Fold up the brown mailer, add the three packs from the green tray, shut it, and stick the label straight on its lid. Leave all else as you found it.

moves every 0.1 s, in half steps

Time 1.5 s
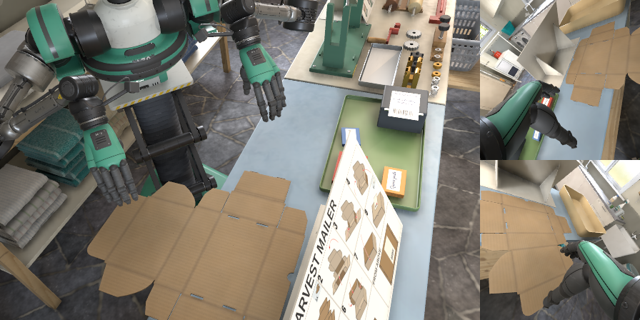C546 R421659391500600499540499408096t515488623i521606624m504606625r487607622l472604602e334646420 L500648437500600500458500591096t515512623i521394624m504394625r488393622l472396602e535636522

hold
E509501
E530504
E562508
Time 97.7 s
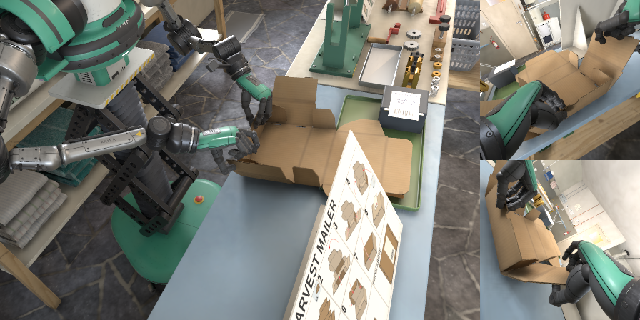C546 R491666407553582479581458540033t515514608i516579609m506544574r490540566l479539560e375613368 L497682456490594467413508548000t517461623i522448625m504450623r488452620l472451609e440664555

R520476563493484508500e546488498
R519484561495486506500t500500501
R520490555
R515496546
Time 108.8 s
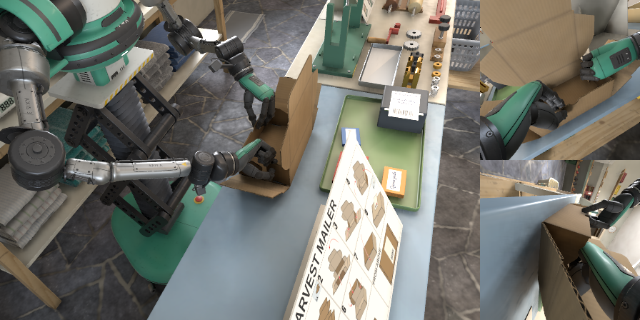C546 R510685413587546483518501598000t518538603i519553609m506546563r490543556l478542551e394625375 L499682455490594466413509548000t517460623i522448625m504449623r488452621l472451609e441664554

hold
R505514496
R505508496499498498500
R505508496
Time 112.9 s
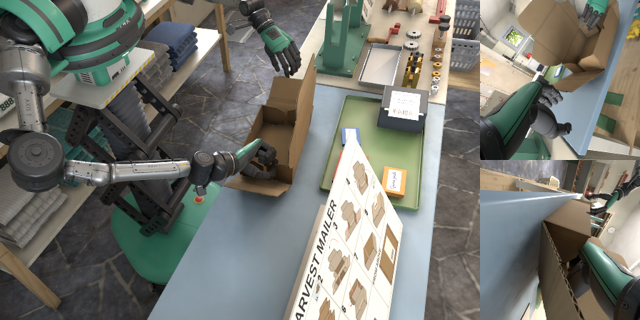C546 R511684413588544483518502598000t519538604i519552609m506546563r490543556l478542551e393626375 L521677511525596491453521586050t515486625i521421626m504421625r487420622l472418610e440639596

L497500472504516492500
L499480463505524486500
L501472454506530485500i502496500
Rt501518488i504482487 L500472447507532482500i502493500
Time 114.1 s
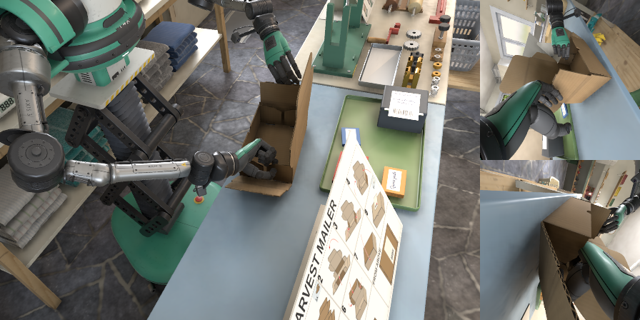C546 R511684413588544483518502598000t518538605i519552609m506546563r490543556l478542551e393626375 L524666483552584482514512598051t515486625i521419625m504421625r487420622l472418610e458641584

L494490459502510489500
L492490463501506492500
L492494466501504492500
L492502466500504493500
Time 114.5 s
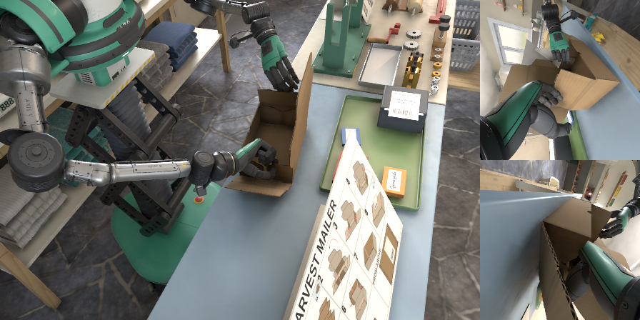C546 R511684413588544483518502598000t518539604i519552609m506546563r490543556l478542551e393626375 L522664474558579481520509597050t515486625i521421625m504421625r487420622l472418610e461643578

L492508466500504493500
L492516466501504494500
L493520468501504494500
L494526472501504494500i500496501
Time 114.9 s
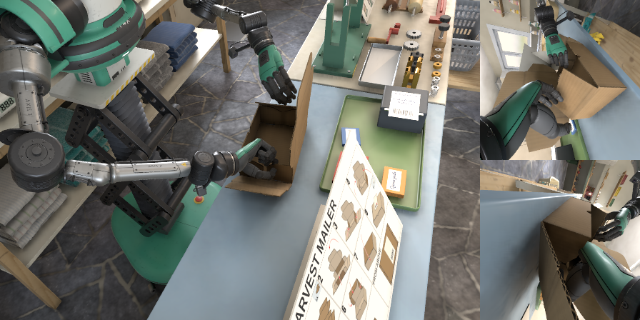C546 R511684413588544483518502598000t518539604i519552609m506546563r490543556l478542551e393626375 L521668467561576479524507597049t515486625i521424625m504421625r487420622l472418610e461646573

Ri504483488 L495530476502504493500i500495501
L498534481502504493500i500494501
L500536487501504494500i500494501
L502536493501504494500i500495500
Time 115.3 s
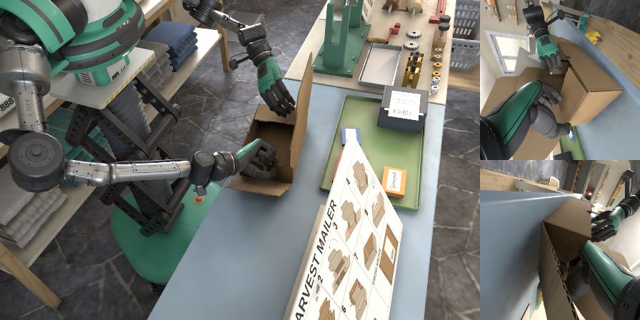C546 R511684413588544483518502598000t518539604i519552609m506546563r490543556l478542551e393626375 L520675464564574478527505596051t515486625i520420626m504421625r487420622l472418610e460649571

L503536498501504492500
L504536502501504492500i501498500
L505532506501504494500i501500500
L505518506
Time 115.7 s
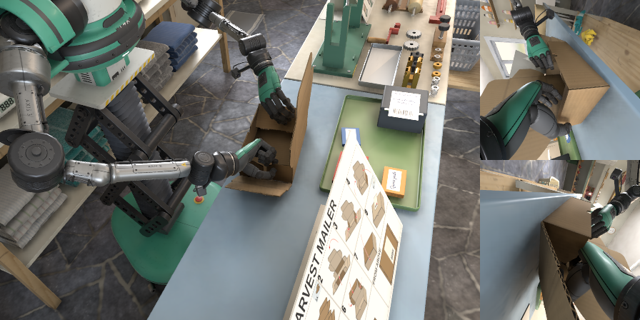C546 R511684413588544483518502598000t518539604i519552609m506546563r490543556l478542551e393626375 L521681464567571476530503595052t515486625i521417626m504421625r487420622l472418610e458650572

L504510502502500499500i501502500
Li501503500
hold
L501504502501500502500t500498500i501500500m500502500r500503500l500501500e496504495
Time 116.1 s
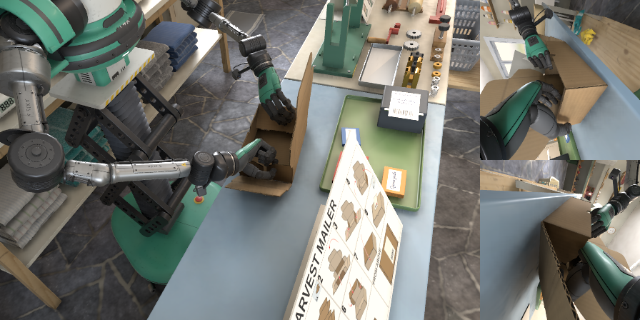C546 R511684413588544483518502598000t518539604i519552609m506546563r490543556l478542551e393626375 L521682464567570476530503595052t515486625i521418626m504421625r487420622l472418610e458650572

L503512500507500510500t500495500i500499500m500505500r500505500l500506500
L504524499515500519500r500505500l500509500
Rt502519485i504483489 L509524498518500527500t500495500m500505500r500506500l500503500
L510518497518498527500t500495500m500505500l500503500
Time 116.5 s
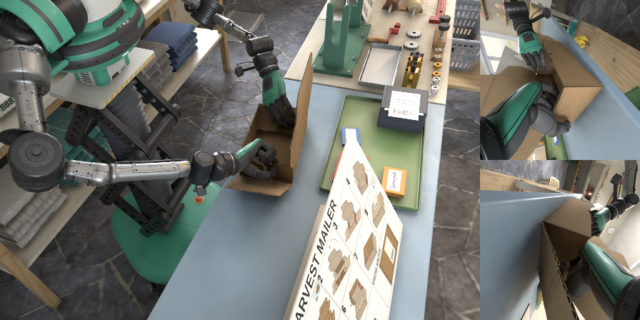C546 R511684413588544483518502598000t518539604i519552609m506546563r490543556l478542551e393626375 L522686465556582484530498595045t515481625i521417625m504425625r487427622l472425610e461649567

L513512498518498527500t500499500m499500500r500500499l500499500
L513512498518498527500t500494499i500504500m500501500r500498500
L513512498517498525500
L512514499515498524500
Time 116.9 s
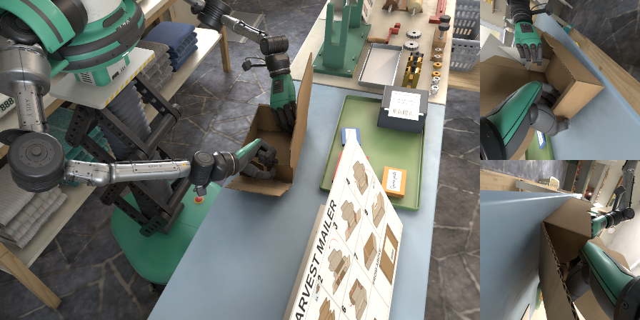C546 R511684413588544483518502598000t518539604i519552609m506546563r490543556l478542551e393626375 L523689464539592495530492595037t515475624i521420626m504425625r487426622l472425610e468647559

L509508498509498516500t500498499
L503502498505498506500t500496499i500504499m500505499r500504500l500503500
hold
L501502502500500500500t500496500i500503500
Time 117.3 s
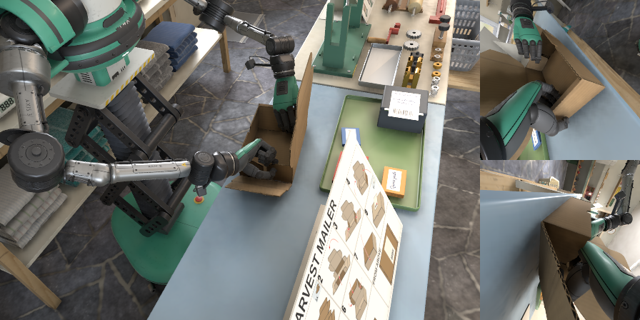C546 R511684413588544483518502598000t518539604i519552609m506546563r490543556l478542551e393626375 L524690464534594499529491595033t515474623i521423625m504427625r487429622l472427610e470646555

Lt500494499i500502500m500504499
Lt501493499i500503500m500505499r500501500l500501500
Lt501492498i500504499m500506499l500502500
L502500499498500501500t501491498i500505500r500501500
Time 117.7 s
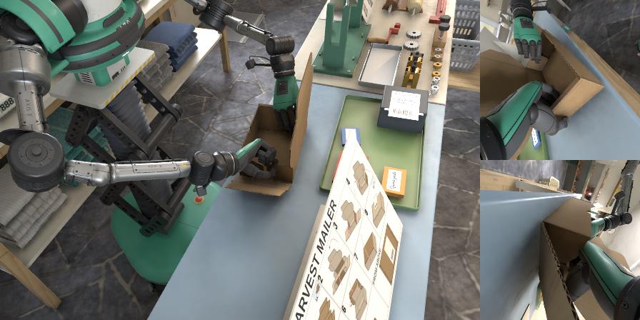C546 R511684413588544483518502598000t518539604i519552609m506546563r490543556l478542551e393626375 L524690465534594499529491595029t515472623i521426625m504429625r487430622l472429610e470646556

L501500502496500501500t501490498r500502500
L502500503492500503500t501489497i500504500m500505499l500501500
L502500503488500504500t501488497i500505499m501506499r500502500l500502500
L502500503488500504500t502487497i500505499m501506499r500502500
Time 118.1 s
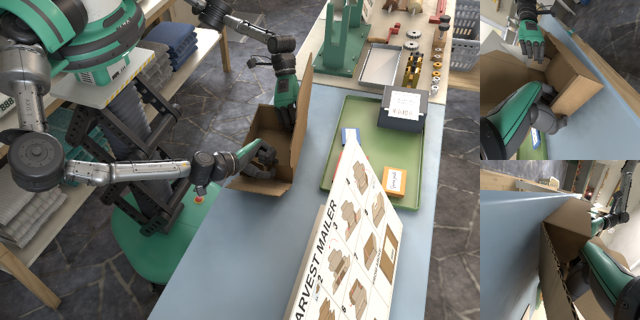C546 R511684413588544483518502598000t518539604i519552609m506546563r490543556l478542551e393626375 L524690465532594492530498596024t515469623i521429625m504431625r487433622l472430610e469647557

L502500506488500504500t501486496i500505499m500507498l501502500
L502500506486500505500t502486496i500506499m500508498r500502500
L504500505486500505500t502485495i500507498m500509497l500502500
L505502506488500504500t502485495i500508498m500510497r500504499
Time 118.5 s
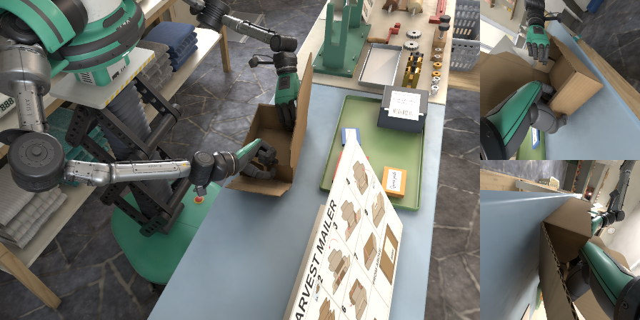C546 R511684413588544483518502598000t518539604i519552609m506546563r490543556l478542551e393626375 L524690466529594484530507595021t515466623i521430625m504431626r487433622l473432610e467648560

L505500506488498504500t502484495r501505498
L505500506490498503500t502484494i499509498
Lt503483494m501511496
L504500505496500501500t503482494i499510498m501512496l500501500
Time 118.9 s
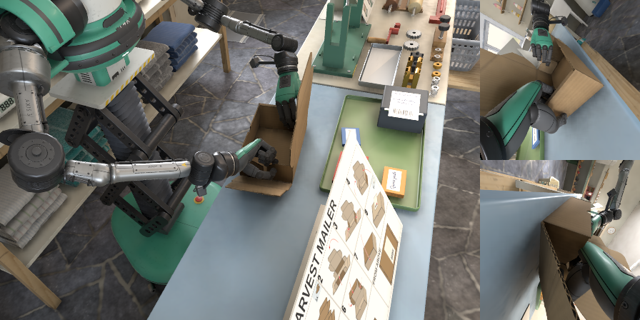C546 R511684413588544483518502598000t518539604i519552609m506546563r490543556l478542551e393626375 L524690467527594477530514594019t515465622i521431624m504431626r488433622l472433610e465649561

hold
Rt502519484 L504500502500498500500t503480493i500511498m500513496
Lt503480492i500510497m500513495l500501499
Lt503479491i500510497r500505499l500502499
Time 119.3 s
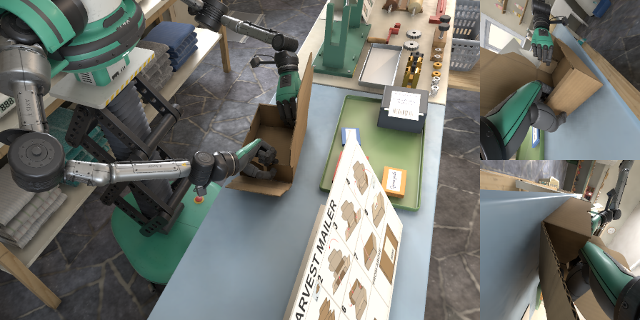C546 R511684413588544483518502598000t518539604i519552609m506546563r490543556l478542551e393626375 L525690467527594477529515595012t515462622i521435624m504435625r488435621l472434609e465649561

Ri504484490 Lt503478491i499510497m500512495l500502500
Lr500505499
Lt504477490i499509498m500511496r500505499l501502500
Lt504478490i500509498m501510497r500503499l500504499
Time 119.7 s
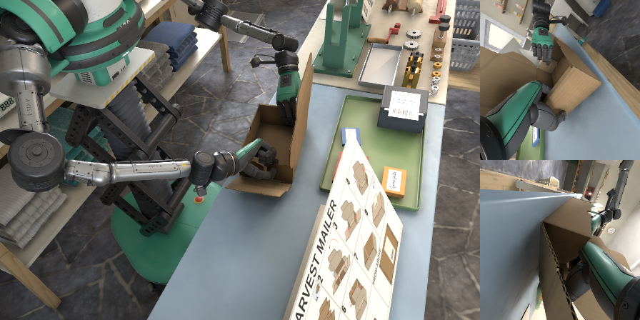C546 R511684413588544483518502598000t518539604i519553610m506546563r490543556l478542551e393626375 L525690467527594477529515595004t515459622i520440623m504439624r488438621l473435609e465649561

Lt504477489i500510497m501511497r500503499
Lt504475488i500511496m501512496r500504499
Lt504474487r500503499
hold
Lr501503499
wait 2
L499500498506500495500t502483493i500506498m500507497r500502499l500502500
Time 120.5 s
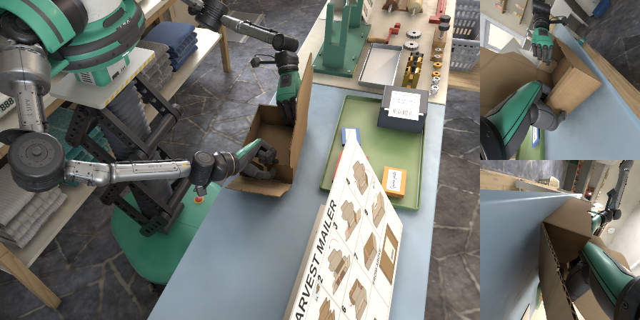C546 R511684413588544483518502598000t518539604i519553610m506546563r490543556l478542551e393626375 L525690467527594478529514595004t515459622i521441623m504440625r488438621l472437609e465649561

L498500497512498489500t500497499i500501500m500501500r499500500l500501500
L499500496513498488500t500501500i500499500m500499500r500499500l500499500
L500500497512498486500t500501500i500499500r500498500l500498500
L500500497504500479500
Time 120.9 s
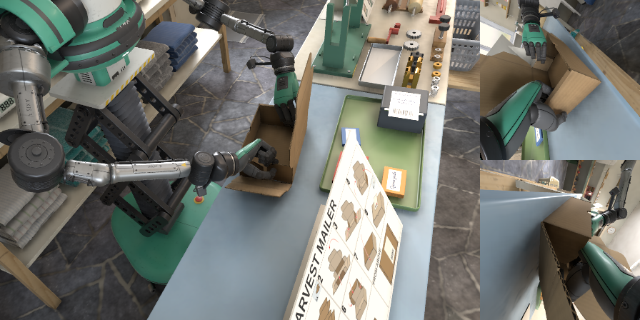C546 R511684412588544483518502598000t518539604i519553610m506546563r490543556l478542551e393626375 L525690467537592487529502596008t516462623i521439624m504439626r488437621l472436609e466648561

L502500499495500474500r500501500
L500498500490500470500
L501498502487500467500t499498499
L500500500486500465500
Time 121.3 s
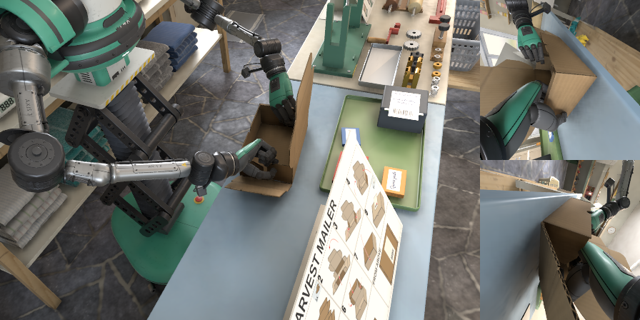C546 R511684413588544483518502598000t518539604i519553610m506546563r490543556l478542551e393626375 L526689467555581481530502595009t516462623i521439624m504439625r488438621l472435609e461650567

L500504500487500467500t499497499
L500508500493500480500
L500510500
L500514500t500497499
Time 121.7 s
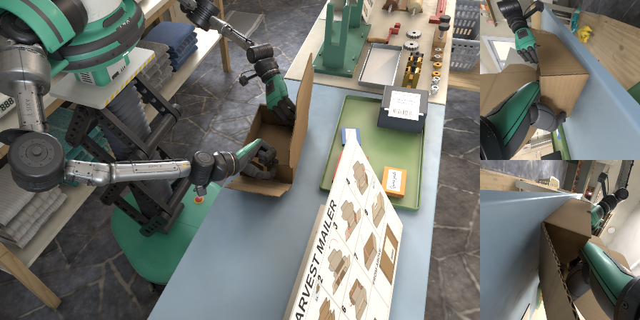C546 R511684413588544483518502598000t518539604i519553610m506546563r490543556l478542551e393626375 L526690467567571477530503595008t515462622i521439624m504439625r488438621l472435609e457651570

L499516498
L500518500502500499500
L500520500502500499500
hold
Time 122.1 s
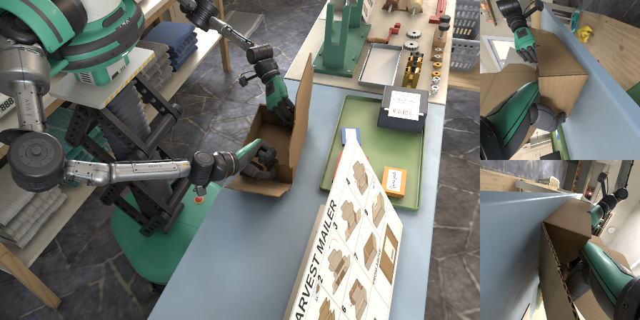C546 R511684413588544483518502598000t518539604i519553610m506546563r490543556l478542551e393626375 L526690466567571477530503595008t514462622i521439624m504439625r488438621l472435609e457651570

L500516500t502496499
L500502500501500502500
L500488500504500505500
L500486500t503496498
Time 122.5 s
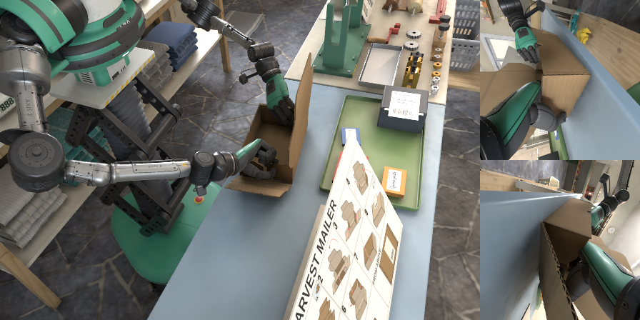C546 R511684413588544483518502598000t518540604i519553610m506546563r490543556l478542551e393626375 L526690467565573478530502595008t515462623i521439624m504439625r488438621l472435609e458651569

hold
Lt501495498
hold
Rt501515488i503487493 L500500500501502502500t500504502i500495502r500501501l500503500
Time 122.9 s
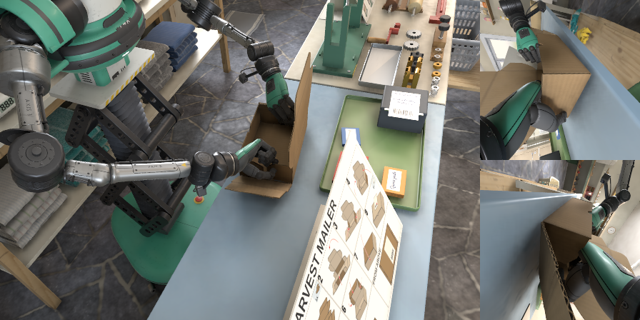C546 R511684412588544483518502598000t518540604i519553610m506546563r490543556l478542551e393626375 L526689467565573478530502595008t516462622i521439624m504439625r488438621l472436609e458651570

R501500502t500505496i501495498 L497500500507504512500t500497500i500500501m500503499r500504501l500504500
R501496502t500499500i500500501 L494498499513508523500t501488496i500505499m500505498
R500494500t500499500i500501500 L493498500515510526500t501483493i500509497m500506498l500502500
R498494501t500498500i500502500 L491498502515510526500t501488495i500505498m500504498r500503499
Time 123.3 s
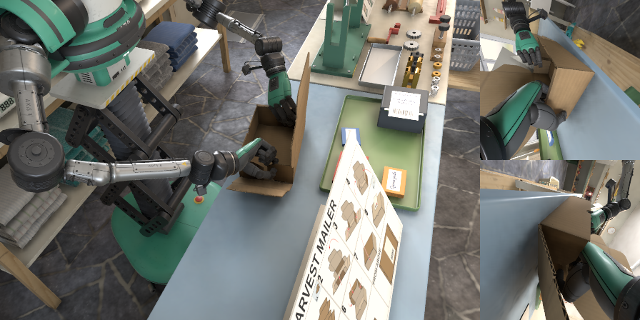C546 R511684413588544483518502598000t518538605i519553610m506546563r490543556l478542551e393625375 L524689467551584482536499593005t516460622i521439624m504441625r488441622l472440609e463648567

R497492500t500498499i500503499 L490498503516510528500t500492498m500505499r500504498l500502500
R497494500t500495500i499507499m500500502r500499501l500499501 L492500503516510528500t500495499i500504499m500504499r500503499
R496494501t499490501i498512498m500499505r500499502 L492500503516508528500t499496499i500504499r500501500
R497492502t498487503i498515499m500500506r500498506l501498505 L491504502515508526500t499497499i500502500m500502500r500499501
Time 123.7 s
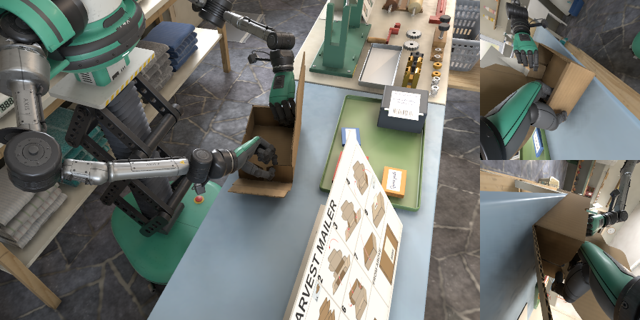C546 R510682413588544483518502598009t518530605i518563609m506545566r490542557l478541552e392624374 L521689468531594489543496590005t516461623i521439624m504442624r488444621l473441609e469645561

R497494502t497485503i498516499m500500506r500499504l501499503 L496518501510506517500t499500500i500501500m500501500r500499500
Rt497488501i499511499m500499505r500497504l501499506 L498530501t499501500i500499500m500499500
Rt498494500m500499504r500498504 L498524501t500502500
Rt500498500m500499503l500499504 Lm500499500
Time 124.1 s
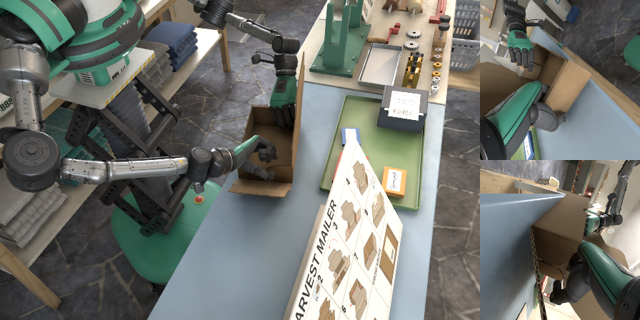C546 R510682413588543483518502598028t515517607i516576608m506544573r490539563l479539558e392624374 L520692468526596491545496589008t515463623i521439624m504442625r488443621l473441609e470645558

R502500499l500500502 Lm500501500r500499500l500501500
R502500499t501500500r500501501l500500501 L501508502t500497500i500501501
R500492500t500498501i499502501r500501501 Lt501492498i500502500m500503499
R492458503501500502500t500492508i499508509r500501501 Li500502500
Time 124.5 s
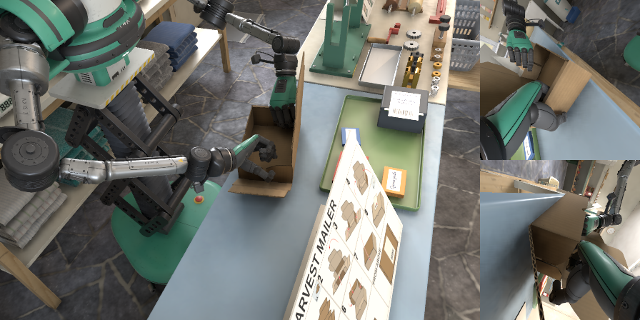C546 R509680413588544483518502598030t516516608i516578608m506544574r490540565l478539559e392623373 L520692468526596491545496589006t515463623i521439624m504443624r488442621l473442609e471645558

R482426503502502503500t499489514i499513517 Lt500495499i500501500m500501500
R477432500508508511500t497484515i500516515r500500501 Lt500498499
R477456493516514521500t500483510i500514508 Lt500499500i500500501
R479474486517516525500t503483503i501514500 Lt500501500i500499500m501500500r500499500
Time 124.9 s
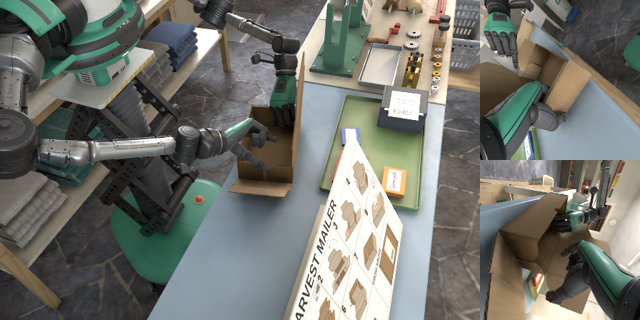C546 R504667413582554481525496597061t514496625i515599626m506544574r490540566l478539560e390607368 L520692468526596491545496589007t515463624i520439625m504443625r488442621l473442609e471645558

R482482486518518527500t501490499i500509498
R482484486518518527500t500495499 Lm500499500
R482484486519518525500t499498499 Lt500501500i501498501
R482484486519518525500 Lr500499500
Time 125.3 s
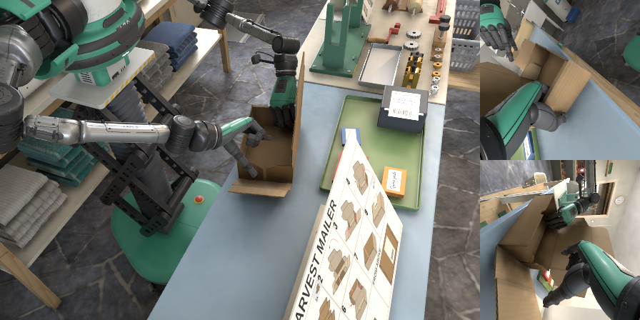C546 R500665410570569480537490592069t515489623i515602625m506544574r490540566l478539560e392591368 L520692468526596491545496589008t515464624i520439624m504442625r488441621l473442609e471645558

R482484486517516525500
R486486488514514522500 Lt500499500i500499501m500501500
R490490490512512519500
R490490493510512517500e503466508 Lr500499500
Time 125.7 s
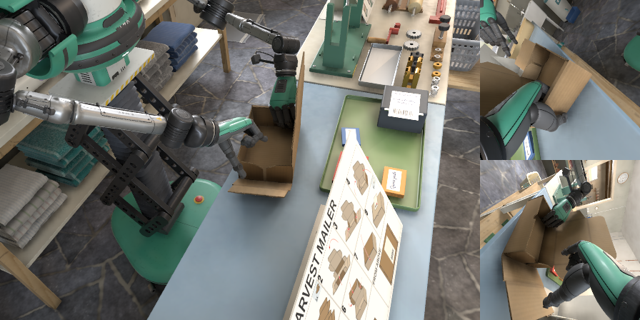C546 R495663407555581482549486586071t515488623i515602625m506544574r490540566l478539560e394579370 L520692468526596491545496589008t515464624i521439624m504443625r488441621l473442609e471645558

R491490494511510514500e494484502 Li500498501
R488492491512512516500e489494498 Lt500501500
R489494488509512516500e493494500
R493492490508510514500e497490502 Lr500499500
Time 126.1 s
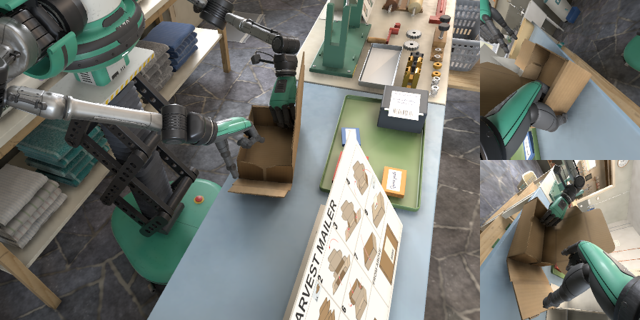C546 R492661406544588485557485580071t515488623i515602625m506544574r490540566l478539560e392577370 L520692467526596491545496589009t515465624i520440624m504443625r488440621l473442609e470645558

R490490490513512518500e490492500 Lm500499500
R484488489516516521500e487492500
R490490493512512516500 Lt500502500i501499501m500497500l500494500
R498496497
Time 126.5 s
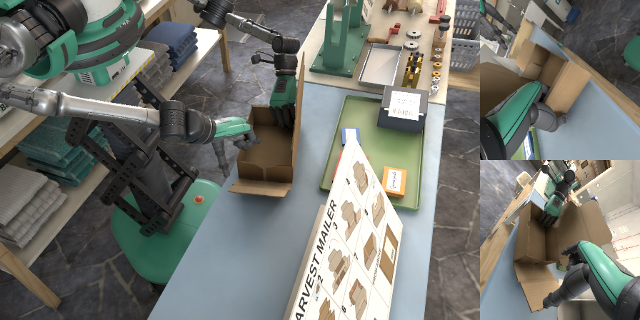C546 R489659404533594490566485574071t515488623i515602625m506544574r490540566l478539560e390575370 L520692468526596491545496589011t515466624i521440625m504441625r488439621l473439609e471645558

hold
Li501499501
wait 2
Rm500500501
Ri502504499m500500508r500500503 Li500498501
Ri504504499m499505527r500498517l501497510
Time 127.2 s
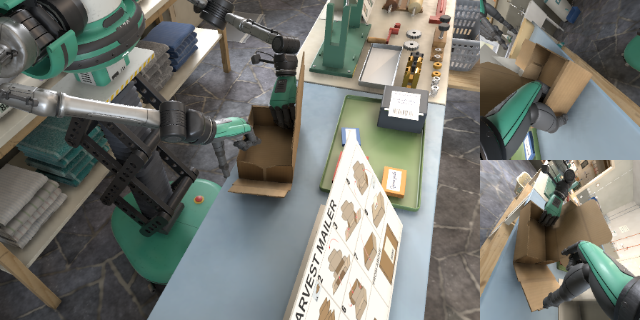C546 R489659404532594490566485574071t515488623i515603625m506543576r490540567l478539560e390575370 L520692467526596491545496589012t515467624i521440625m504440625r488439621l473436609e471645558

Ri505503499m498538546r497518545l500505533
Ri504502500m499560541r496556552l496534547
Rm501554523r496562536l491563533 Li501497501
Rm498529504r500548510l492555511
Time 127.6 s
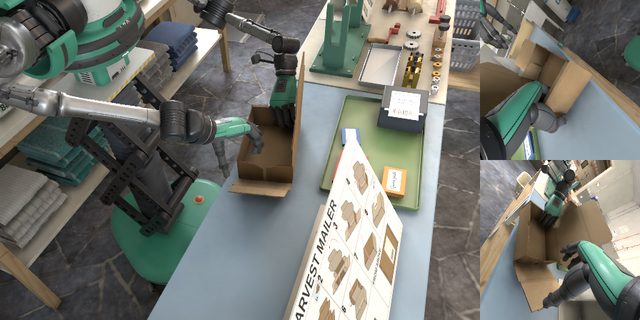C546 R489659404532594490566485574096t515488623i521605624m505596626r486585624l475570609e390575370 L520692467526596491545496589012t515467624i521440625m504440625r488439621l473436609e471645558

Rm499511499r501520498l498530495
Rr501509498l501510495
hold
Rl499506497e494516495 Li500497501
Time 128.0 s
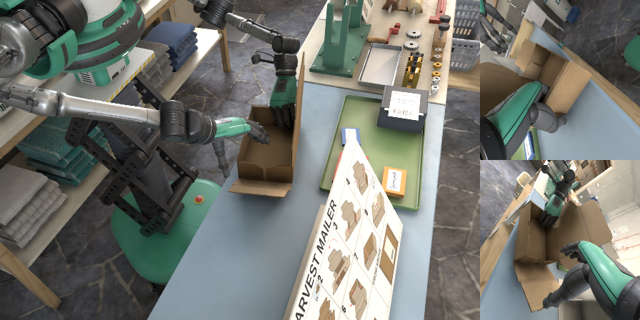C546 R489659404532594490566485574096t515487623i521606624m504606625r487606622l473599605e390575370 L520692467526596491545496589012t515467624i521440625m504440625r488439621l473436609e471645558

R501500502l499505497e487530490
Re487536490 Li500496501
Re482538489
Re482544489
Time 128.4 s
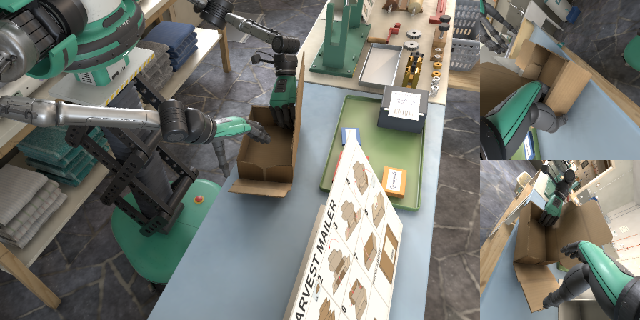C546 R489659404532594490566485574096t515488623i521606624m504607625r487607622l473601604e387582368 L520692468526596491545496589012t515467624i521440625m504440625r488439621l473436609e471645558

R503500500e486542491 Lt500500501
Re488540494 Le497504502
Re488542497
Re488540497 Li501496502
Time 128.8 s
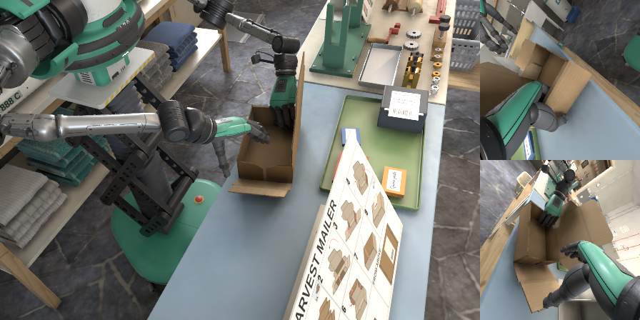C546 R489659404532594490566485574096t515488623i521606624m504607625r487607622l473601604e384592367 L520692468526596491545496589012t515467625i521439625m504440625r488439621l473436609e470645558

Re489538498
Re493542500
R503498500e490532500
Re494536502
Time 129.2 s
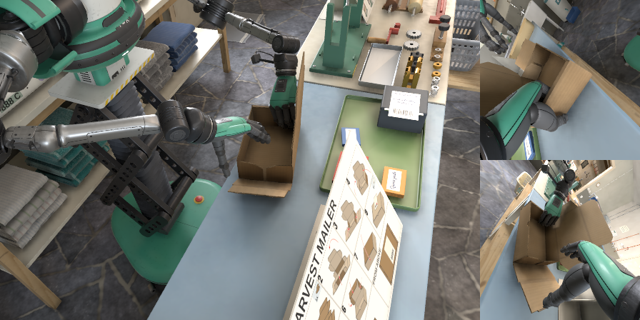C546 R489659404532594490566485574096t515488623i521606624m504607625r487607622l473601604e381599366 L520692468526596491545496589012t515467625i521440626m504440625r488439621l473436609e470645558

Re494534502
Re492532503 Li501495501
Re494538505
R501500502e495538506
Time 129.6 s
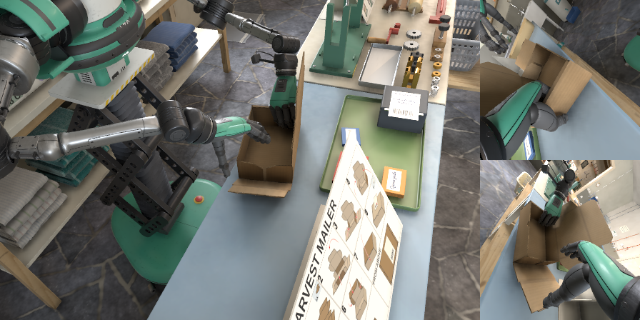C546 R489659404532594490566485574096t515488623i521606624m504607625r487607622l473601604e380607367 L520692468526596491545496589012t515467625i521439626m504440625r488439621l473436609e471645558

Re496538508
Re497540510
R503500500e498542511
Re498546514
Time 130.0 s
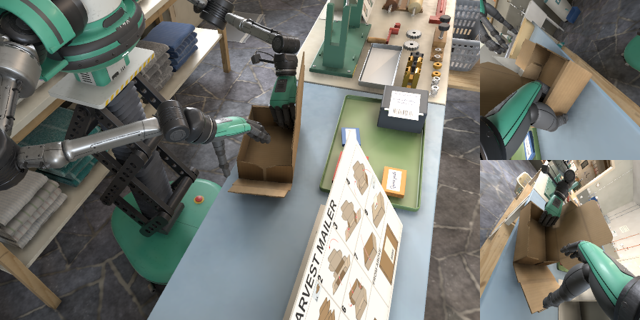C546 R489659404532594490566486574096t515488623i521606624m504607625r487607622l473601604e379616369 L520692468526596491545496589012t515467625i521439625m504440625r488439621l473436609e471645558

Re500548517 Li500495501
R501500502500498500500e500550520
Re503554523
R500502497500504500500t500509501i500493501m500496500r500497500l500496502e498550524
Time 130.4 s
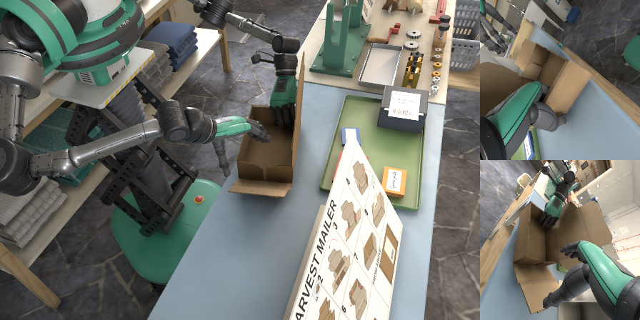C546 R489659404533594490565485574096t515488623i521606624m504607625r487607622l473602604e379627373 L520692468526596491545496589012t515467625i521439625m504440625r488439621l473436609e470645558

R494508479503514500500t500515501i500487501m500490500r500491500l500492504e482528513
R488512464507524502500t500517501i500485501m500487500r500488500l500489505
R484516459510528503500t499515500i500487500m500487500r500488500l500488503 Li501496501
R484516459508528501500t499513500i500488500m500487500r500488500l500488502
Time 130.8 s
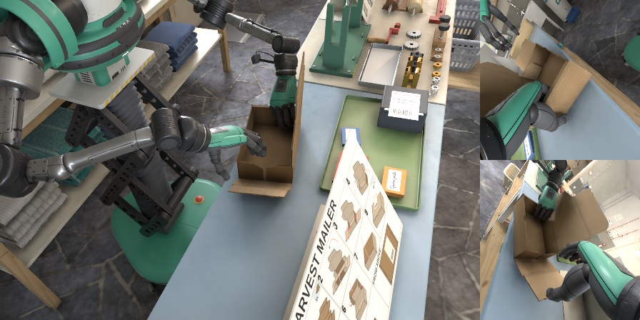C546 R487661398530595490576483562071t515505624i521590625m504594625r487595622l473589609e373630375 L520692468526596491545496589013t515467625i521439625m504440625r488439621l473436609e471645558

R484516459508528501500t500506500i500490500m500488500r500488500l500495500
R484516459511530502500t500505500i500495500m500490500r500489500l500498500
R484516459511530502500i500497500m500495500r500495500
R484516459508528501500t500503500i500498500m499500500r500496500l500499500
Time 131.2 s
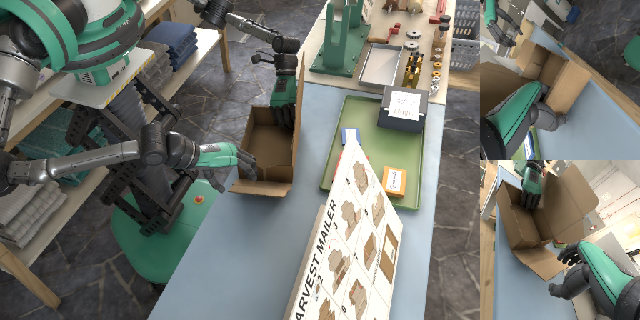C546 R483665389527596491588479543052t515514624i521581625m504581625r487582622l473583610e366627374 L521692468526596491545496589013t515467625i521439625m504440625r488439621l473436609e471645558

R484516459508528501500t501512499i500493499m500498500e476494501
R487514462508526501500t500503500i500498500m500499500e480498503
R492510476504516502500t500498500i500501500 Li501496502
hold
